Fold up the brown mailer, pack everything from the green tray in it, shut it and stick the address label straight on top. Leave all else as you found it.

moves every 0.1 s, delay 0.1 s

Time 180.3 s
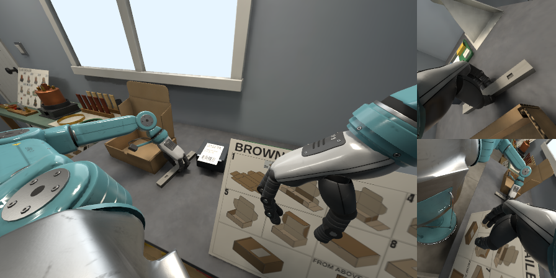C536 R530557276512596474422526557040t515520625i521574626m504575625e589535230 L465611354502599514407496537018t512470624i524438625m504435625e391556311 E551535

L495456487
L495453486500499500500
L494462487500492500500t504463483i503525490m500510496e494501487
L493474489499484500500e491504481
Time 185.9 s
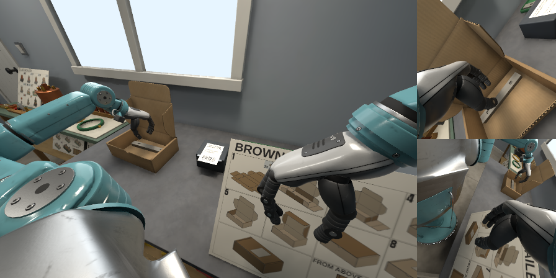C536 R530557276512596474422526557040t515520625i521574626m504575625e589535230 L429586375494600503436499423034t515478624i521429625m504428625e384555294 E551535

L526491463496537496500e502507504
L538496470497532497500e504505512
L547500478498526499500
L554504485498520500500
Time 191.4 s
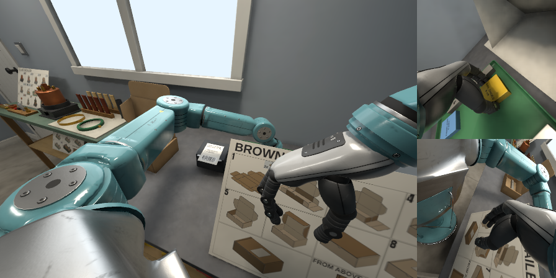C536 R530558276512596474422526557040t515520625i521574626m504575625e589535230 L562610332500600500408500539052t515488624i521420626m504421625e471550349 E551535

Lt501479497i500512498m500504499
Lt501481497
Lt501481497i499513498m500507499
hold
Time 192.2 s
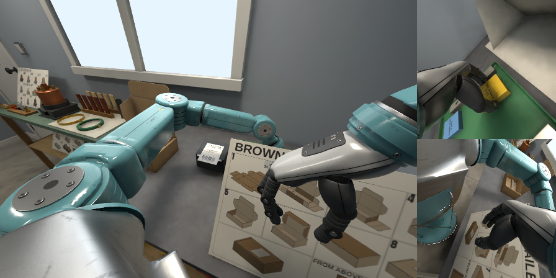C536 R530557276512596474422526557040t515520625i521574626m504575625e589535230 L562603332500600500408500539049t515485624i521421625m504421625e470545350 E551535

L495457503
L486468508
L476481515
L464491522
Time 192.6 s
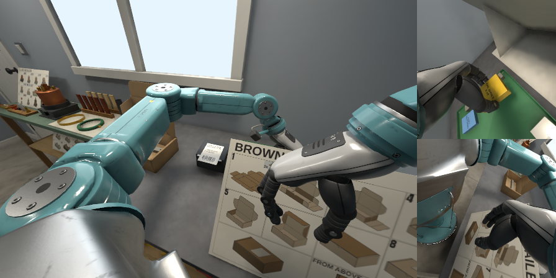C536 R530558276512596474422526557040t515520625i521574626m504575625e589535230 L556590336500600500408500539049t515485624i521421625m504421625e464541350 E551535

L456496527
L452498528
L452498529e457503496
L451498528e457501493
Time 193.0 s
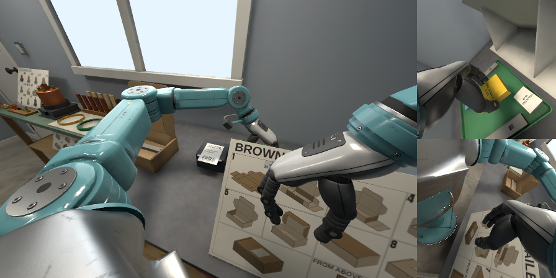C536 R530557276512596474422526557040t515520625i521574626m504575625e589535230 L537588347501600500408501539049t515485624i521421625m504421625e445543350 E551535

L450498526500499501500
L448498522500498501500
L447499518500498500500
L445499513500497500500
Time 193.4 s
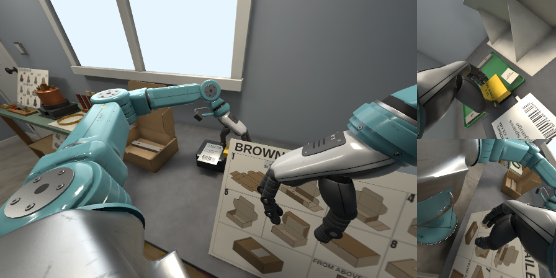C536 R530557276512596474422526557040t515520625i521574626m504575625e589535230 L515587357501600500407501537049t515485624i521421625m504421625e427545344 E551535

L444499509500496501500
L444499506500496501500
L444500505500496501500
L444500505500496501500
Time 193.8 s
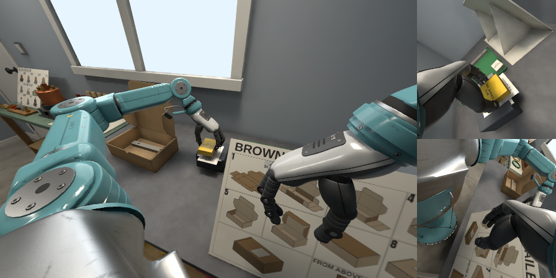C536 R530557276512596474422526557040t515520625i521574626m504575625e589535230 L491587360501600500405501532049t515485624i521421625m504421625e409547334 E551535

L444500505500496501500e468510471
L444500504499496500500e472511470
L444500504499495500500
L443500505
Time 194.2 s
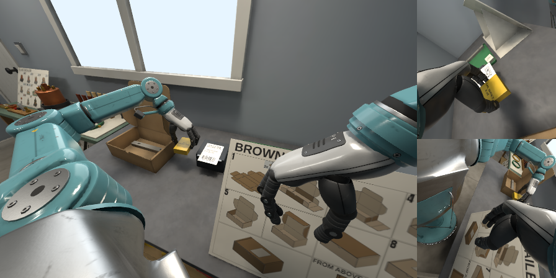C536 R530557276512596474422526557040t515520625i521574626m504575625e589535230 L468587361501600500403501525049t515485624i521421625m504421625e397552321 E551535

L444500506
L445501509500502501500
L446503512500506501500
L449504514500510501500
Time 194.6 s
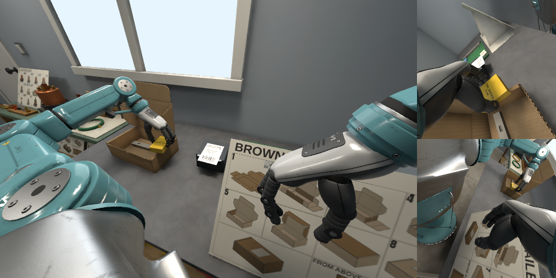C536 R530558276512596474422526557040t515520625i521574626m504575625e589535230 L444588365501600500404501528049t515485624i521421625m504421625e392553313 E551535

L455507514500512501500
L469516511500510501500
L483527507500506501500e503503504
L494537503e502508503
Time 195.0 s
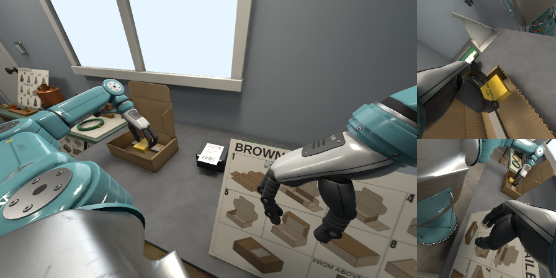C536 R530557276512596474422526557040t515520625i521574626m504575625e589535230 L430595369501600499408501540049t515485624i521421625m504421625e393553315 E551535

L499542501
L500537501
L500525500
L500512500
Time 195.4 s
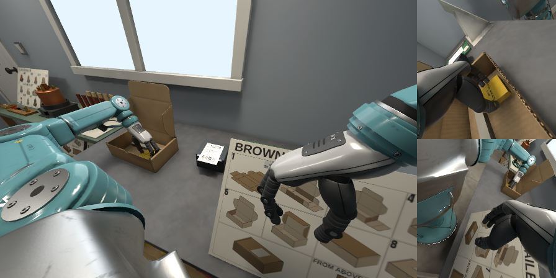C536 R530557276512596474422526557040t515520625i521574626m504575625e589535230 L430609369500600499409501541049t515485624i521422625m504421625e393555315 E551535

L500504500
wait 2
L500501501500500500500
hold
L500501500
L500501500
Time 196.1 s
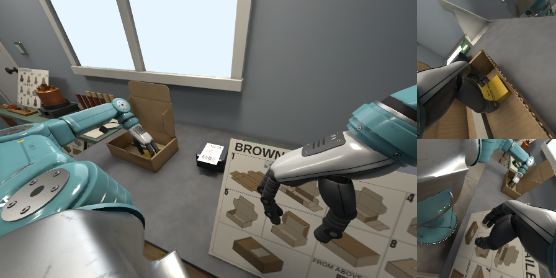C536 R530557276512596474422526557040t515520625i521574626m504575625e589535230 L430609369501600500409501541049t515486624i521422625m504421625e393555315 E551535

L500500501
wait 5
L500500500
hold
Lt500484498i499510499m501505499
Lt500494500i500504500m500502500
Lt500501500i500499500m500499500
Lt500501500i500499500
Lt500501500i500498500m500498500
Lt500502500i500498500m500498500
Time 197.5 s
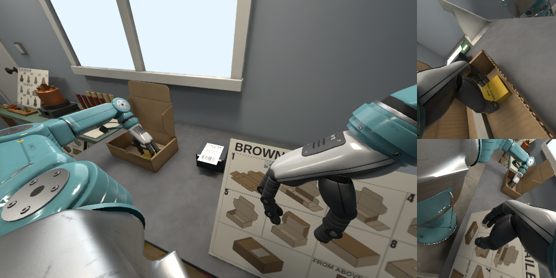C536 R530557276512596474422526557040t515520625i521574626m504575625e589535230 L430609369500600500409501541055t515488624i521419625m504419625e393555315 E551535

Lt500505500i500495500m500495500
Li500495500
hold
Lt500501500
L500499500
L500487500
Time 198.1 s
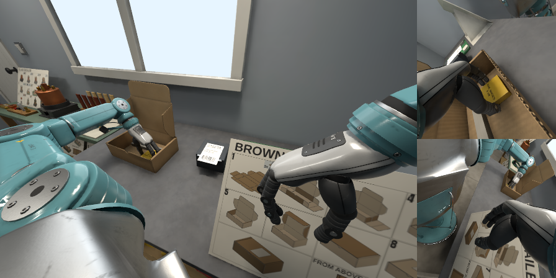C536 R530557276512596474422526557040t515520625i521574626m504575625e589535230 L430609369500600500409501541063t515493624i521414625m504415625e393555315 E551535

L500472499
L501460498
L502456497
L509464492500498501500
